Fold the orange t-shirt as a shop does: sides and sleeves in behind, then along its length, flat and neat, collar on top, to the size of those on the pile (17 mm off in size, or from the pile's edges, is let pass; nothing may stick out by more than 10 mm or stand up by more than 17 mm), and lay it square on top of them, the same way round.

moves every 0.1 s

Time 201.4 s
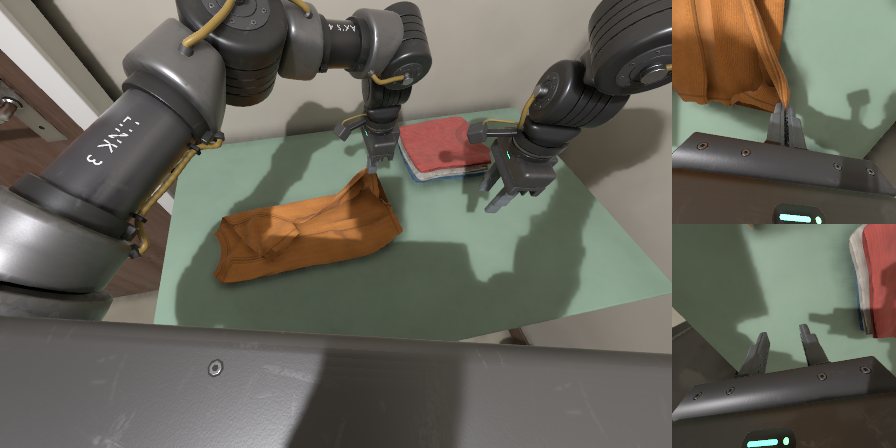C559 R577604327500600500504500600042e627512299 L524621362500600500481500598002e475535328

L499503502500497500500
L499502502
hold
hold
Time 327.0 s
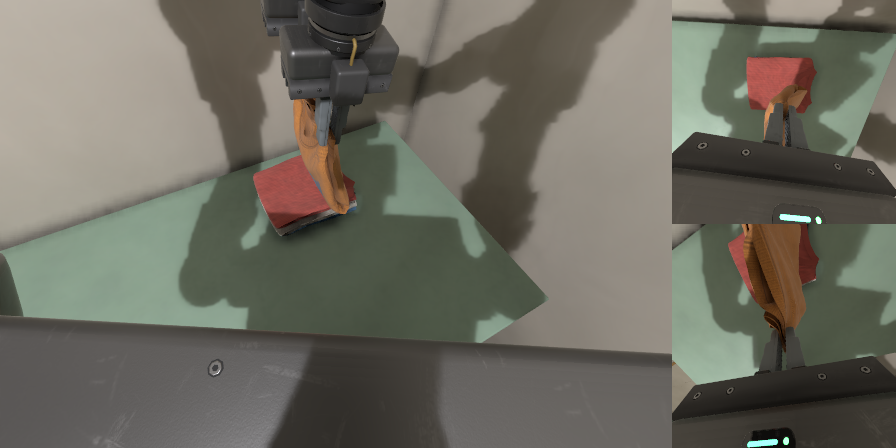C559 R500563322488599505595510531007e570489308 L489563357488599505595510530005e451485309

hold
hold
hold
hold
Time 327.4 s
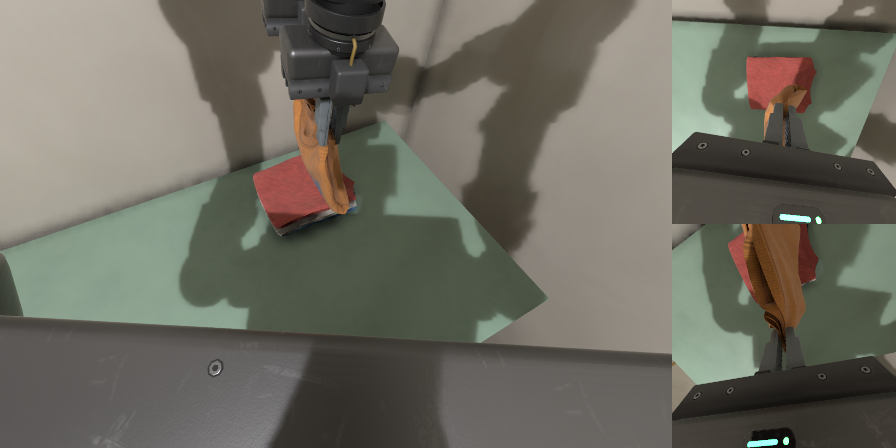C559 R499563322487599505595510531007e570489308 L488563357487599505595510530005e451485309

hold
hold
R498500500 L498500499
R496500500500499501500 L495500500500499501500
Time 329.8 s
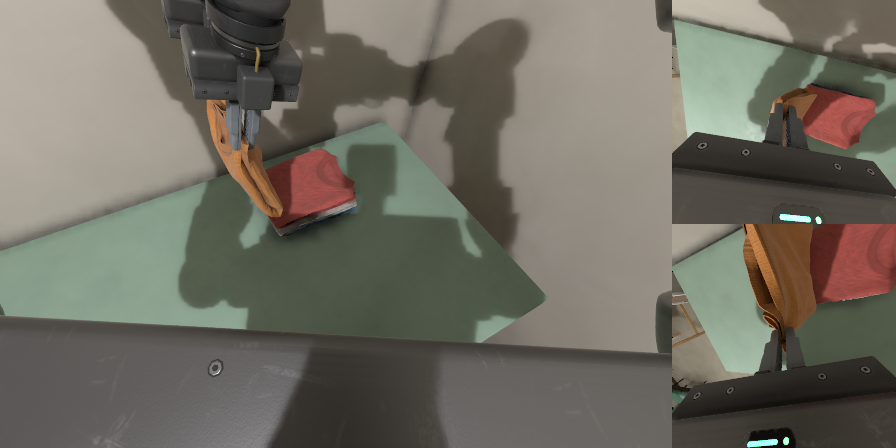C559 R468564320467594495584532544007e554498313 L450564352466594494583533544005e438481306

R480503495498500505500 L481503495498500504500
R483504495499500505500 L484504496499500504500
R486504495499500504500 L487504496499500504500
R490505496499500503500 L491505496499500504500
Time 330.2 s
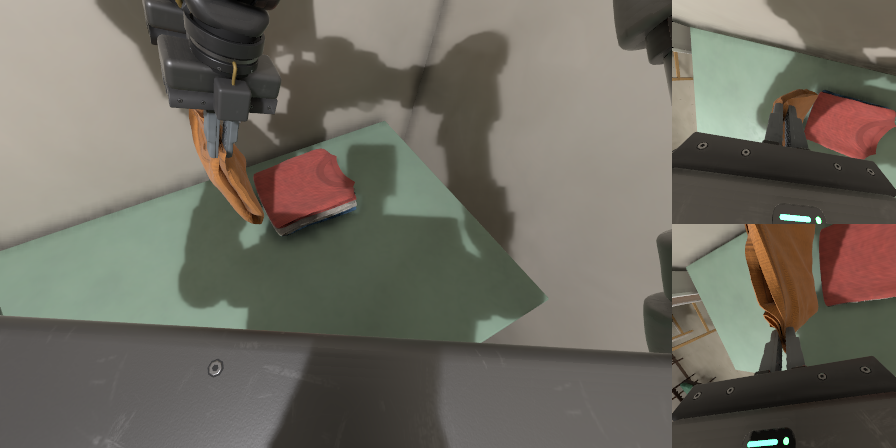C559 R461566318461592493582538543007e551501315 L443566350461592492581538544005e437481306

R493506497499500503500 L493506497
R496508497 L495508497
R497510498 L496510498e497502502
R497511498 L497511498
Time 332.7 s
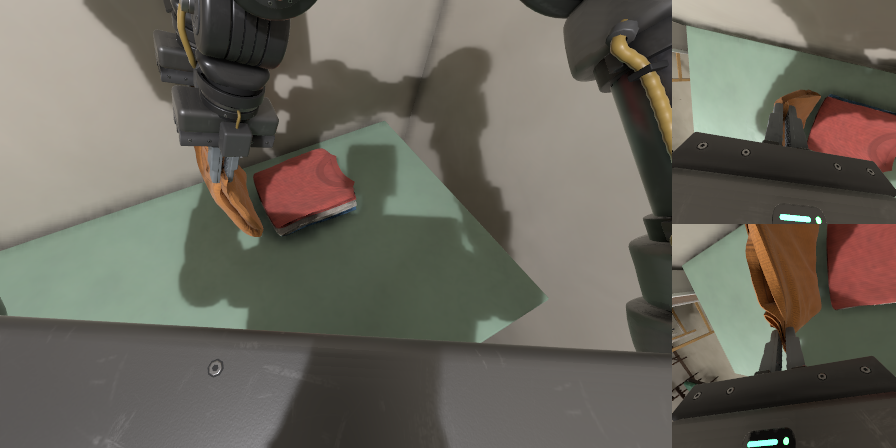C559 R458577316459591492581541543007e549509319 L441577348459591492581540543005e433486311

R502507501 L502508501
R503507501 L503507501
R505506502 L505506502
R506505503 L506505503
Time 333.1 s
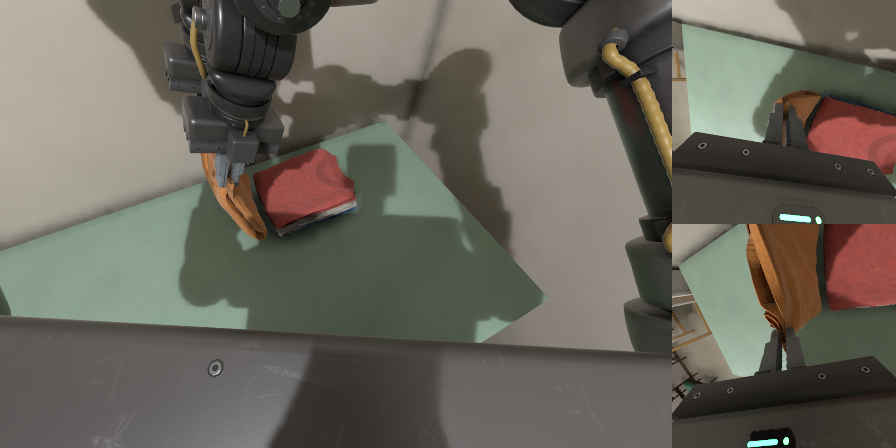C559 R459580317459591492581541543007e550511321 L442580349459591492581540543005e434488313

R509504504 L509504504
R511504505501500499500e509498501 L511503505
R513503507e511497501 L513503506
R515502507e513499502 L515503508500500499500
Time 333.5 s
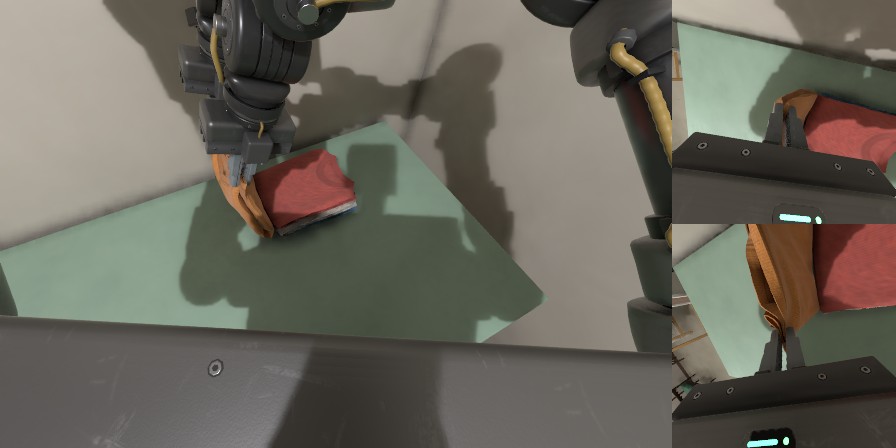C559 R463582318460591492581540543007e554511321 L445582351459591492581540543005e438490314

R516503508e516502503 L517504508
R517504509 L518504509
R517505509 L517504509
R516505508500500499500 L515505508501500499500
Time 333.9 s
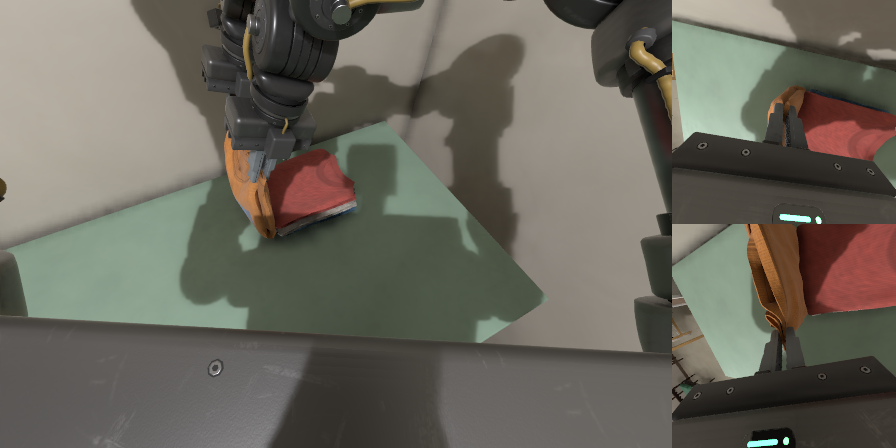C559 R470584323460591492581539543007e560512322 L453584355460591492581540543005e445493317

R515507507 L514507507
R513509506 L513509506
R513511507501500499500 L513511507501501499500
R513512507 L514512507
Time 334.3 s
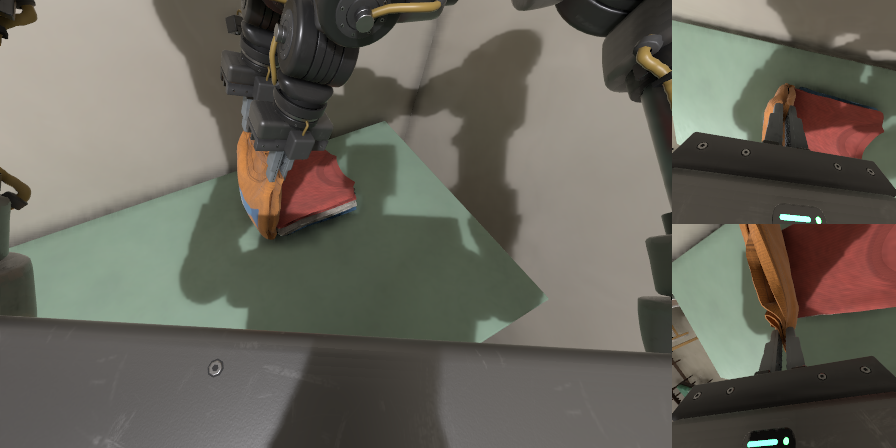C559 R475587325461592493582539543007e565514324 L458587357461592492581539544005e450496319

R513512506 L513513507501500499500
R513513506500500499500 L512514506
R513514507 L512514506500500499500
R512514506501500499500 L513514506500500499500
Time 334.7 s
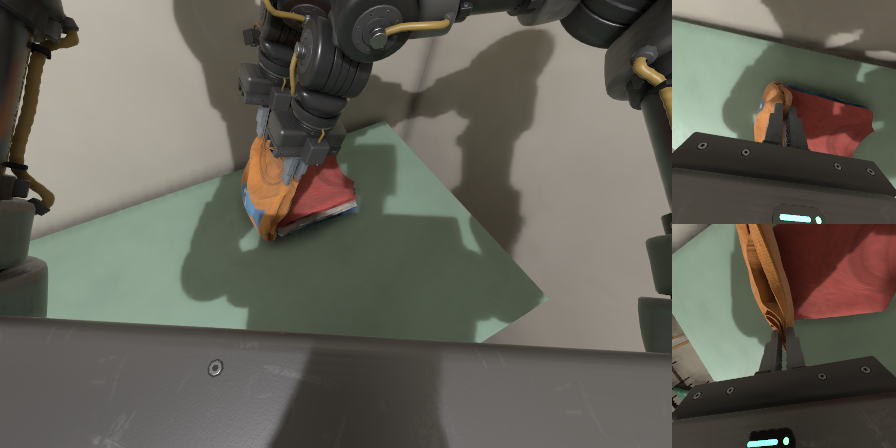C559 R481593328462592493582537543007e569518325 L464593361462592493582537544005e454502321

R512514506 L512514507501500499500
R512514506 L512513507501500499500
R512513506500499499500 L512513506501500499500
R513512506 L513513506501500499500
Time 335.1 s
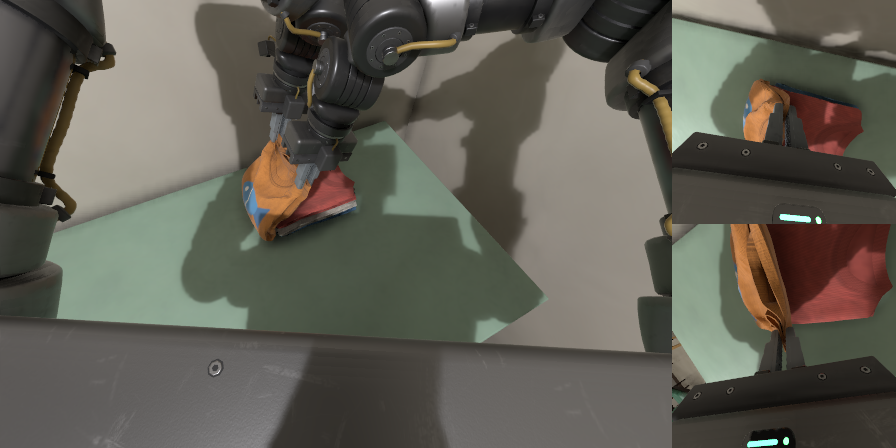C559 R486599331463593494582536544007e572521326 L469599363463593494582536544005e458507324

R512512506501500499500 L512512506
R512512506501500499500 L512512506500500499500
R512512506 L511512506501500498500
R511512506500500499500 L511512505
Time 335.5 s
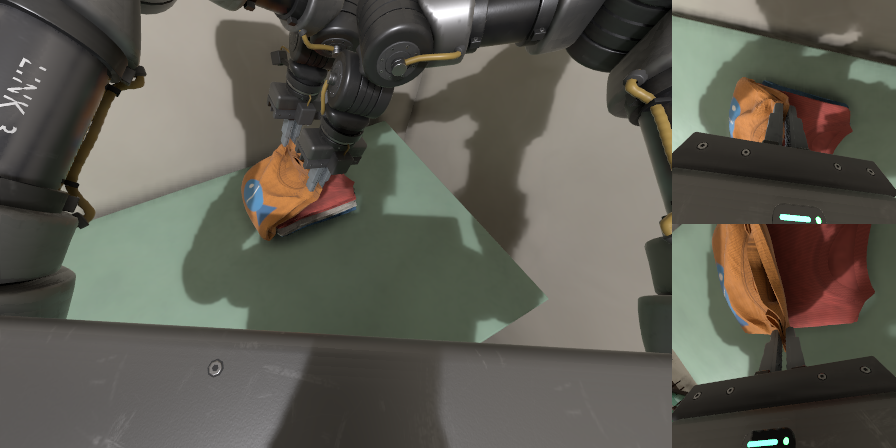C559 R491604334464593495583534544007e576524327 L474604366465593495583534544005e462512325

R511511506 L511511505
R510510505501500499500 L511510505
R511510505501500499500 L510509506501500499500
R510509505 L510509505
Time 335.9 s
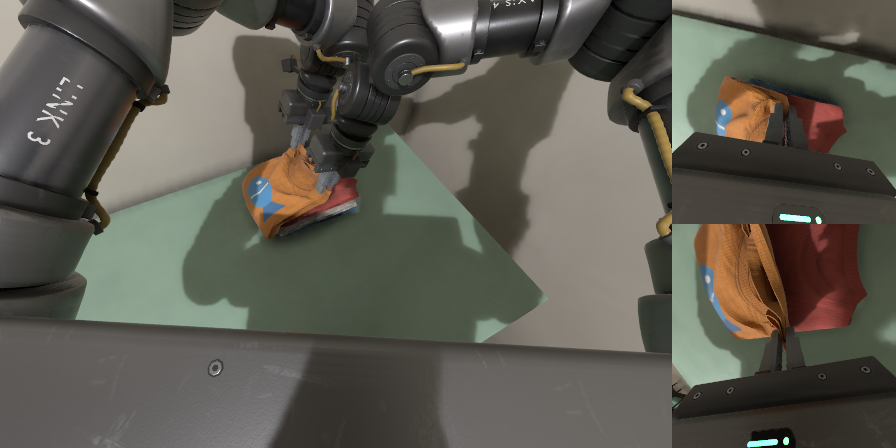C559 R495608336465594495583533544007e578527327 L478608368465594495583533544005e467517326

R509508505501500499500 L509509505
R508508504e503499499 L509508504500500499500
R509508503500500499500e503499499 L508507504
R508506504500500499500e504502500 L508506504501500499500
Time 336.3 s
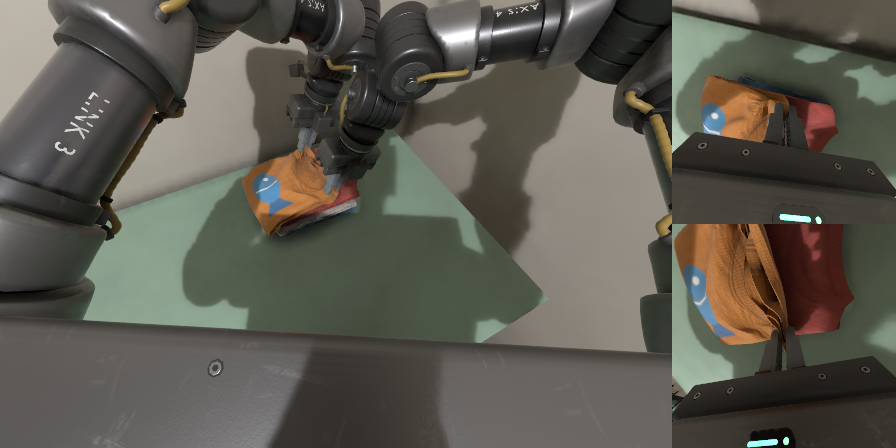C559 R499612338466594496584532544007e580527327 L482611370466594496583532545005e471521326

R508504504 L508505504
R507503504 L507503504
R507503503 L506502503
R506503503 L506502503
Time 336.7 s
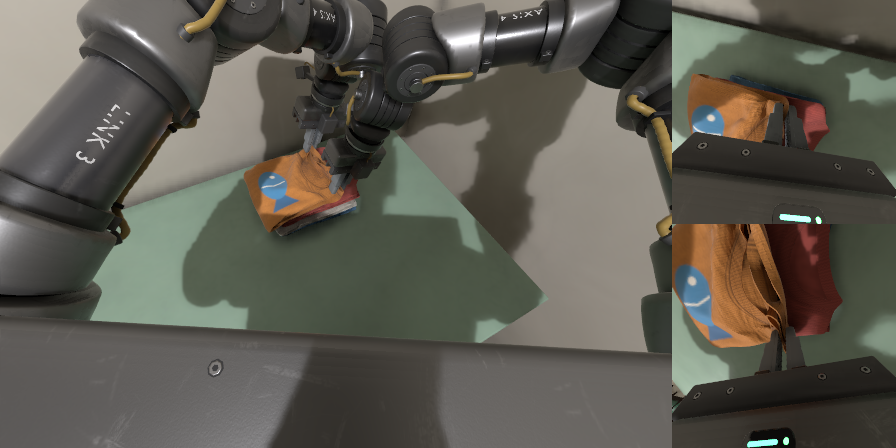C559 R502613340467594496584531544008e582528327 L485613372467594496584531545006e474524326

R505502502 L505502502
R504502502 L504501502
L502501502
R502501501
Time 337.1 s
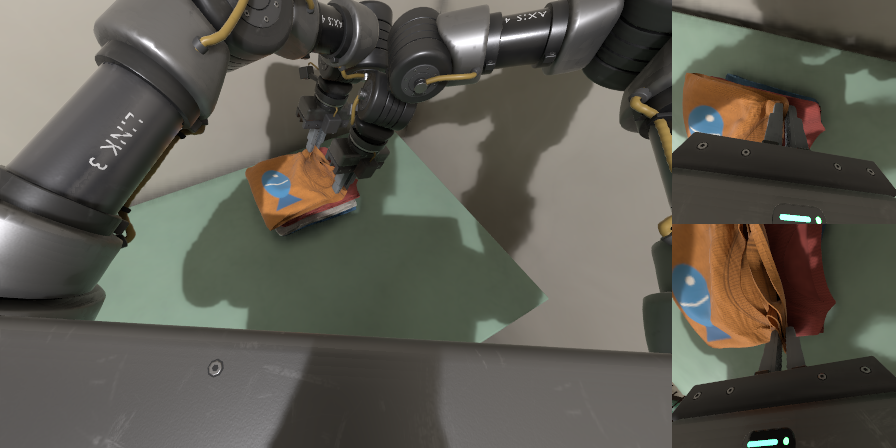C559 R504614341467594496584532544008e584529327 L487614373467594496584531545006e476526325

L501500501
hold
hold
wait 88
R500500500 L499499500
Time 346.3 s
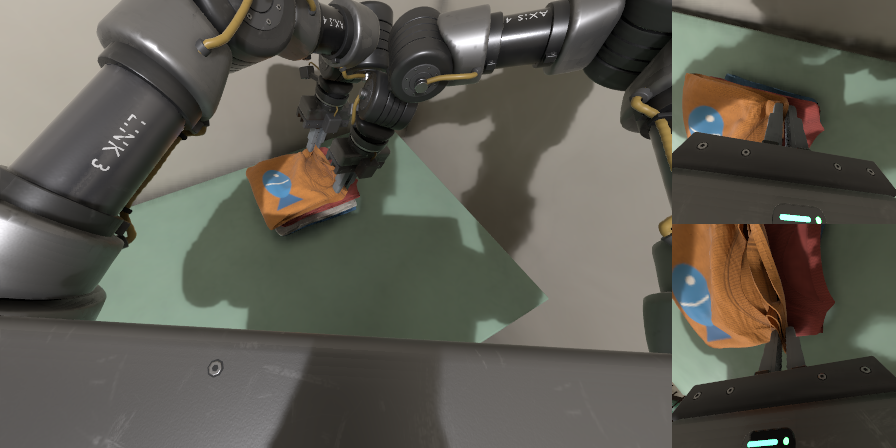C559 R504614341467594496584531544008e584529327 L487614373467594496584531545006e477526325

R499499499 L498498499
R497497498 L497496498
R495495497 L495494497
R493492496 L493492497
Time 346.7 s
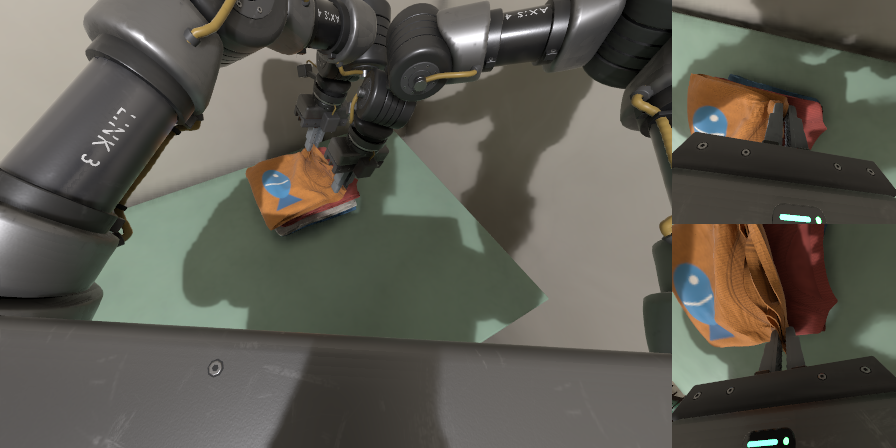C559 R503613340467594496584531544007e583528327 L486613372467594496584531545005e474524325

R491490495 L492490496
R489488495 L490488495
R488486495 L489487494
R488485494 L488485494
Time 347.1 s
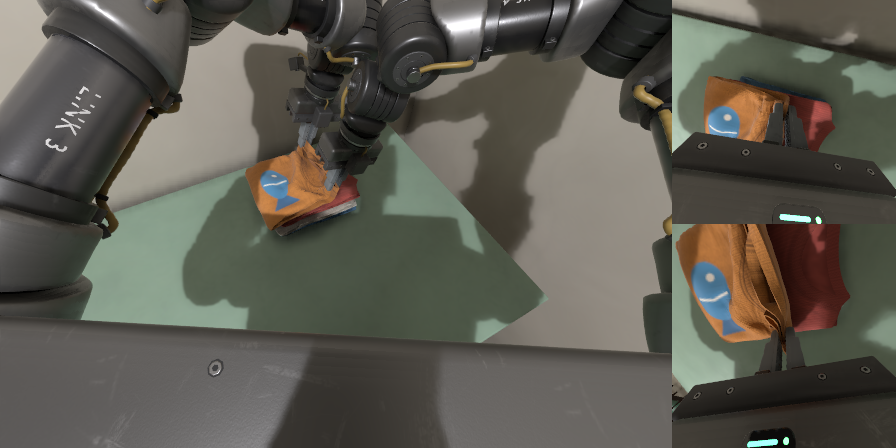C559 R499608338467594496584531544007e580525327 L482608370467594497584531545005e469518325

R487485493 L487485493
R487484493 L487484493
R487483493 L487483493
R488482493 L488482493
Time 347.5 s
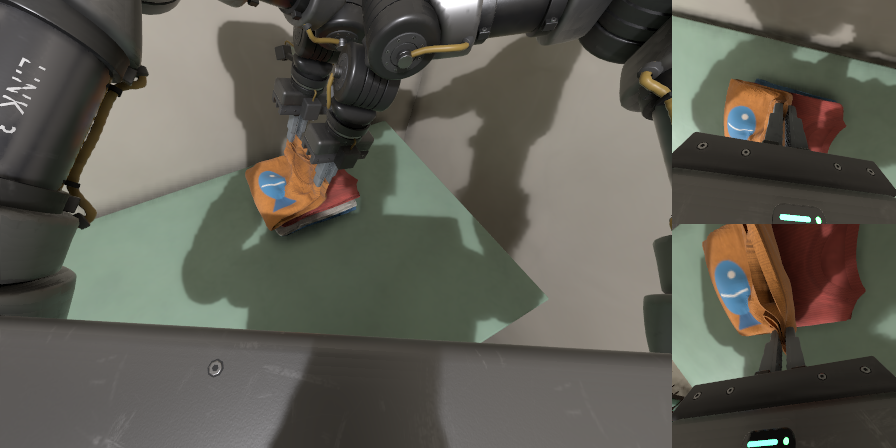C559 R494601335467594496584531544007e576520326 L477601367467594497584531545005e462511324

R488481494 L488482494
R490481495 L489482494
R490482495 L491481495
R492482495 L493482496499500500500
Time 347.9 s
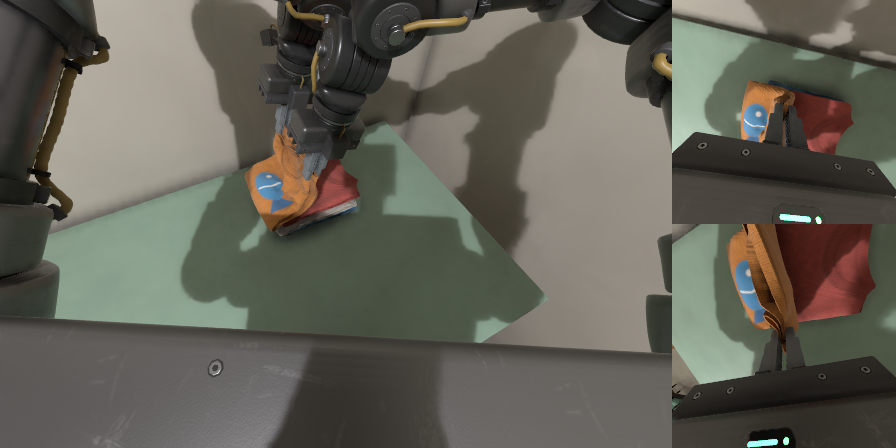C559 R490594333467594496584531544007e572516324 L472595365467594497584531545005e457504322

R495483497 L495482497
R498484499 L497484499
R500486500 L500485499
R501488500 L501488500
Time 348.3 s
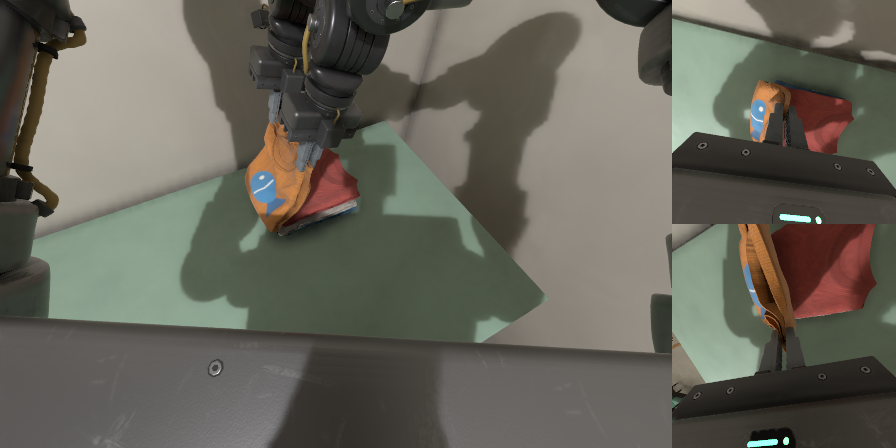C559 R488587332467594496584531544007e571511322 L471587364467594496584531545005e456500320

R501489500 L501490501
R501492501e500492496 L501493501
R501496501 L501496500e504494495
R500498500 L500498500
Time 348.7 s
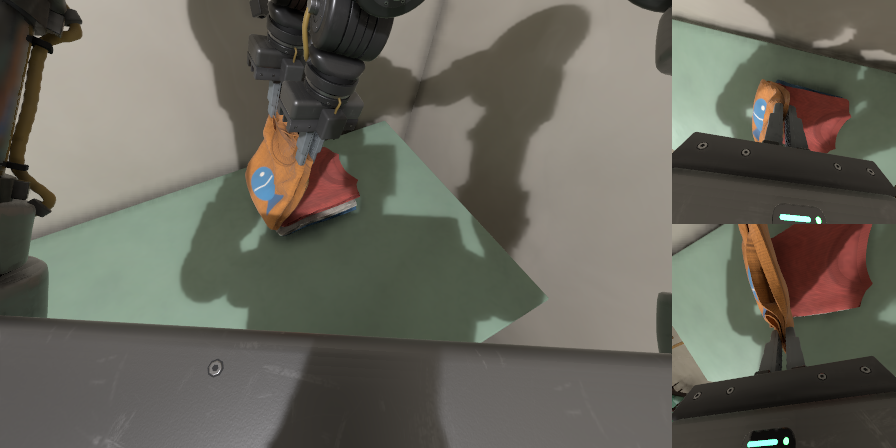C559 R488583332467594496584531544007e572509321 L471584364467594496584531545005e458498318

hold
hold
hold
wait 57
R501499500 L501499500
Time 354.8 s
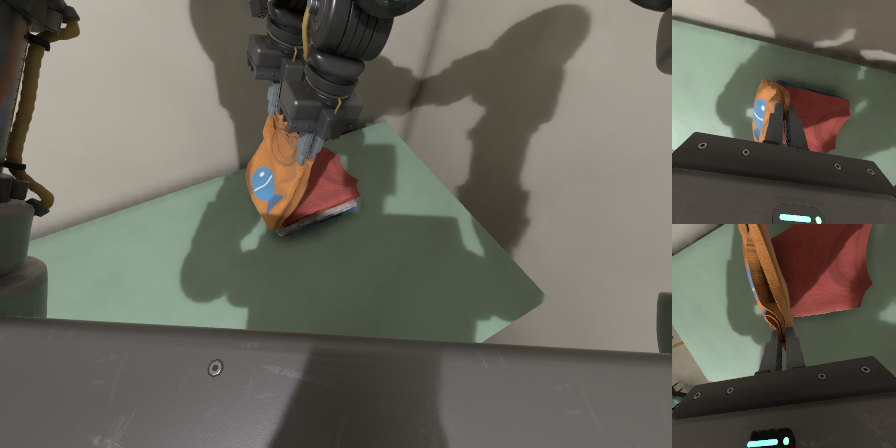C559 R488583332467594496584531544007e572509321 L471583364467594496584531545005e458498318

R501497500 L501497500
R502496501 L502495500
R502495501 L502495500
R502494501 L502494501
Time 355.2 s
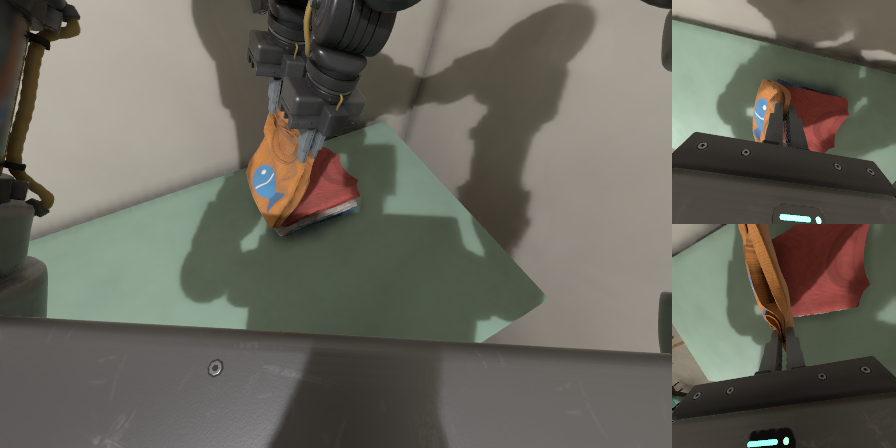C559 R489582333467594496584531544007e572508321 L472582365467594496584531545005e459497317

R502494501 L502494501
R502495500 L502495501
R501496500
L500499500
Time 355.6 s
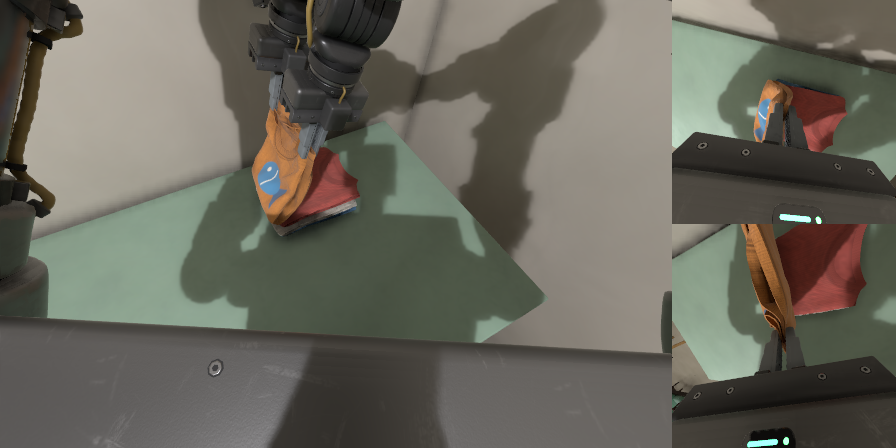C559 R490580333467594496584531544007e573507320 L472580365467594496584531545005e460497317

L500499500
hold
hold
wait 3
R501501500 L500501500
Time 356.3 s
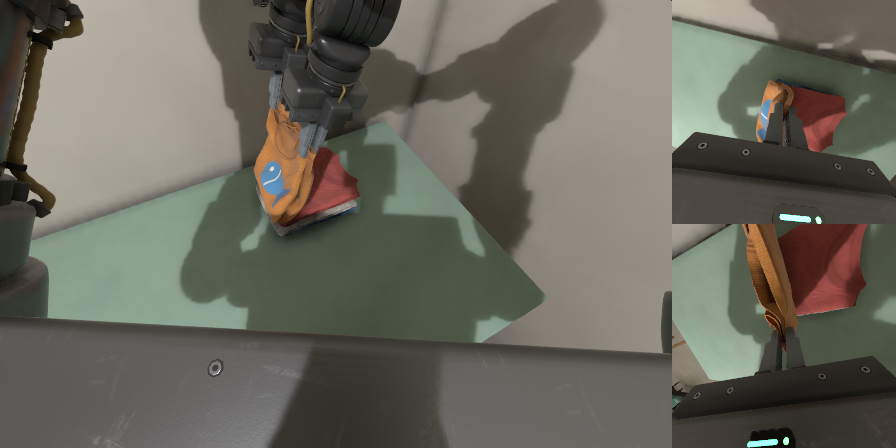C559 R489580333467594496584531544007e573507320 L472580365467594496584531545005e461497317

R502502500 L501502501
R503504501 L503505501
R504507502 L504507502
R505509503 L506509503
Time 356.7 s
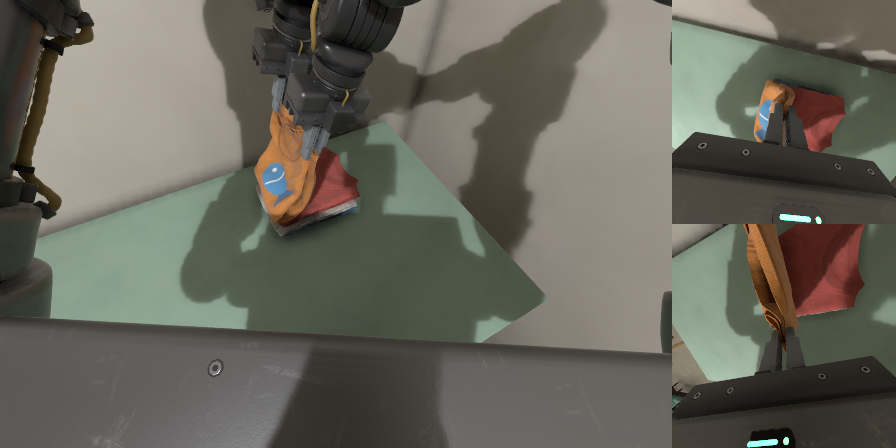C559 R491582333467594496584531544007e574508321 L473582366467594496584531545005e461498317

R507510503 L507510503
R508512504 L508511503
R509513505 L508513504
R510514505 L509514505
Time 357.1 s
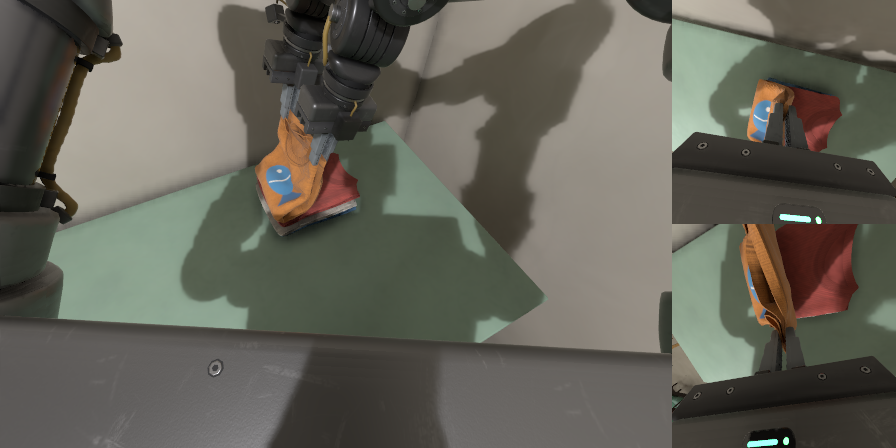C559 R494587335467594496584531544007e576511322 L477587367467594496584531545005e465502319

R511515505 L511516506
R511516506 L512516506501500499500
R512517506501500499500 L512517506
R512517505 L512517506
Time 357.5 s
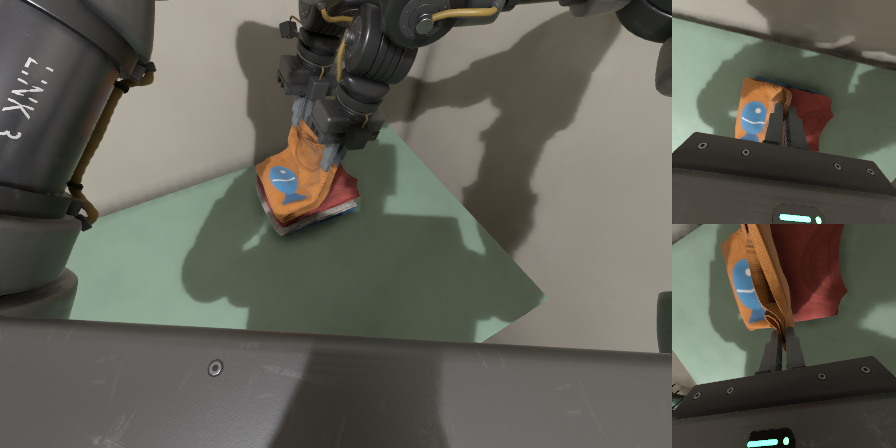C559 R499594338468595497584530545007e580515323 L482594370468595496584530545005e469509321

R512517506 L511518506
R511518506 L511517506
R510519506 L511518506
R509518505500500499500 L510518505501500499500
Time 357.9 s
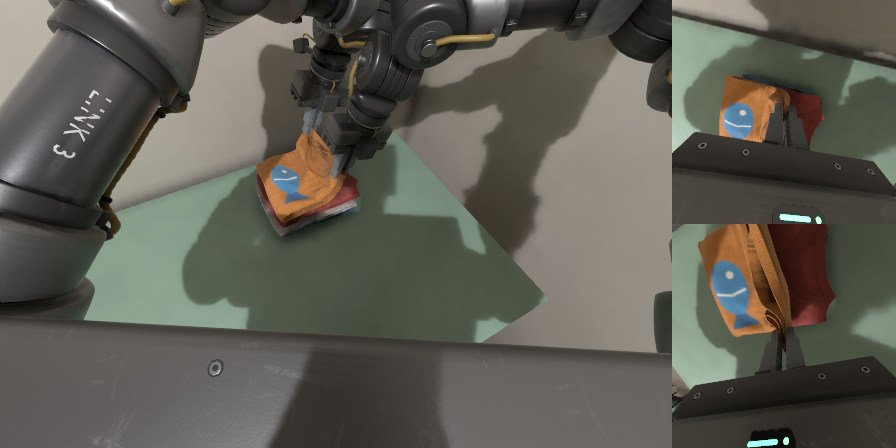C559 R503602340468595497584530545007e583520325 L486602372468595496584530545005e475517322

R509517504 L508518504
R507516503 L506517503
R506516502 L506516503
R505515502 L505514502
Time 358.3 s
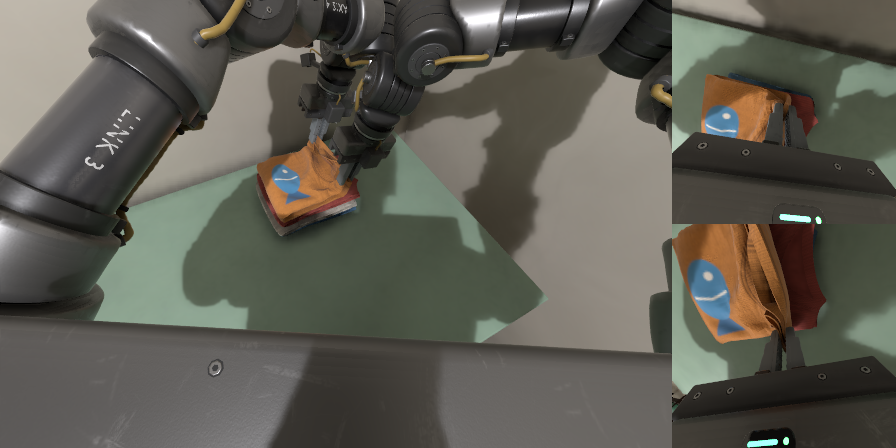C559 R506609342469595497585529545007e585525326 L489609374469595497584529545005e477523324

R503513502501500499500 L504513502500501499500
R502511501e499503501 L502511501
R501509500e499503501 L501509501
R501506500e501501500 L501506500
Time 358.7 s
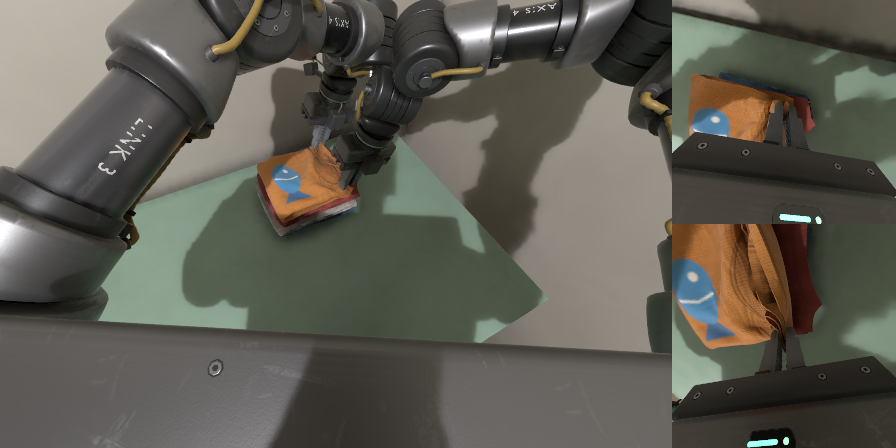C559 R507613342470595498585528545007e585527327 L490613374469595497585529545005e478527324

R501504501e501501500 L501503501
Re501501500
L500501500
R499501500
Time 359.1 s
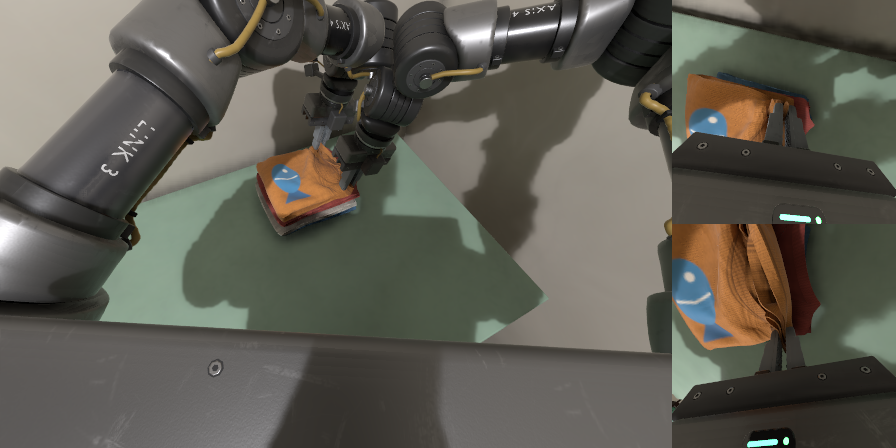C559 R508613342470595498585528545007e585527327 L490614375469595497585529545005e479527324

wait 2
R499500500 L499499500
R499498500 L499497500
R498496499 L498495500
R498493498 L498493499
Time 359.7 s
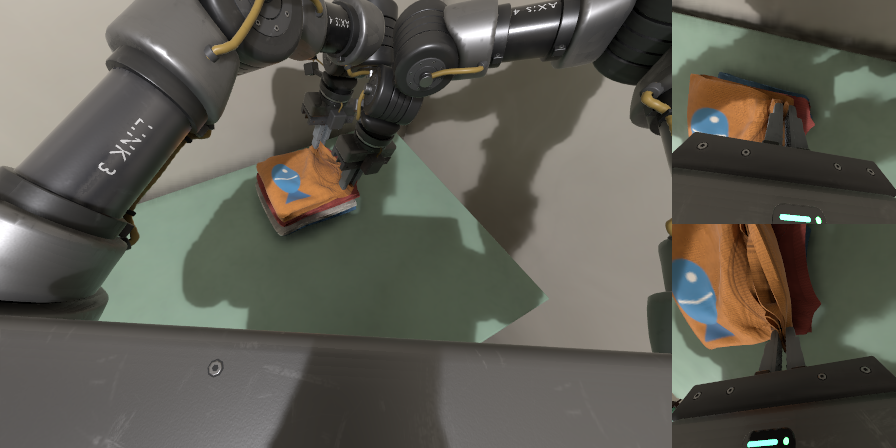C559 R507613342470595498585528545007e585527326 L490613374469595497585529545005e478526324

R497490498 L498490498
R496488498 L497488497
R496486497499500501500 L496485497500499501495
R495484496 L494484497
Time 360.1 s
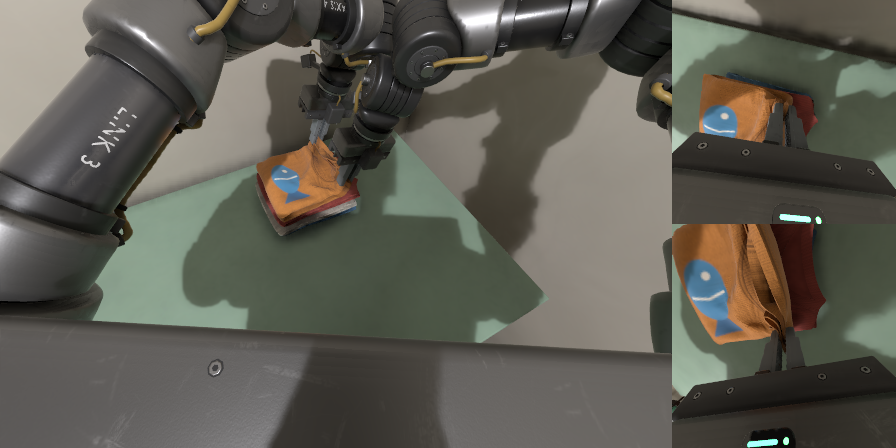C559 R506608341469595497585529545007e584524326 L489608374469595497584529545005e477522324

R494482496 L493483496
R492481495 L492481495
R490480495 L490480494499500500500
R488479494500500501500 L489479494
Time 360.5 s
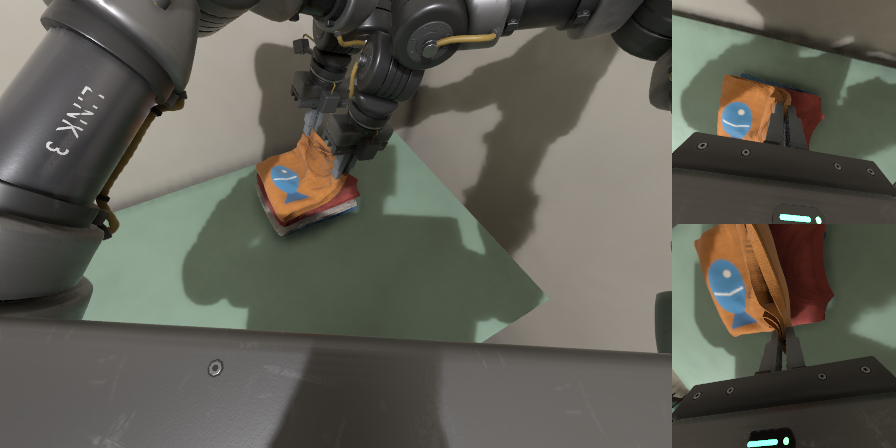C559 R503600339469595497585529544007e583519324 L486600372469595497584529545004e473515323

R487479494 L488479494
R487479493 L487478493500500501500
R485479492 L484478492
R483478491 L483478491499500501500
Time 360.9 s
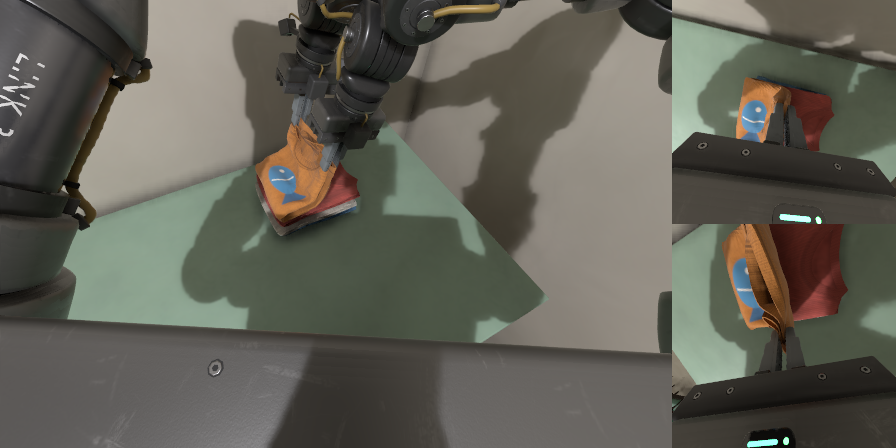C559 R497591336468595497584530544007e579514323 L480591369468595497584530545004e467507321

R481479490 L482480490
R481481490 L481481490
R481482490500499501500 L480481490
R480482489 L480482489
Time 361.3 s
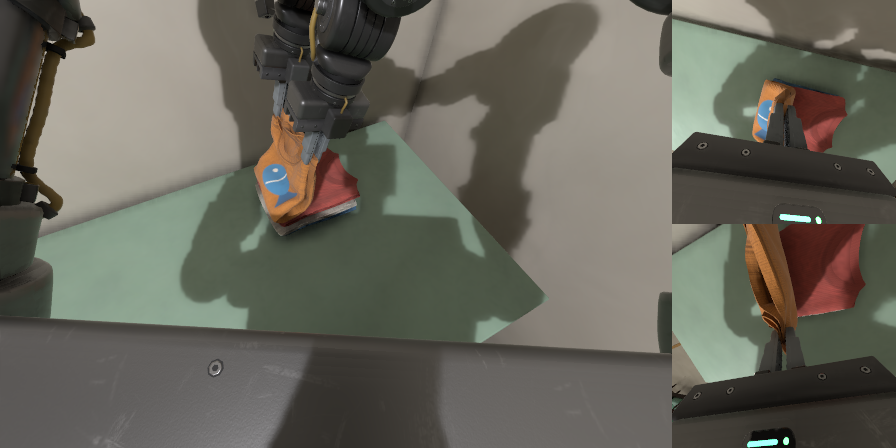C559 R490583332468595497584530545007e573509321 L472583365467594496584531545004e459499318

R479482489e482486494 L479483489
R479483489 L479483489e479479489
R478484488 L478484489e482478486
R479486489 L480485488e482481487
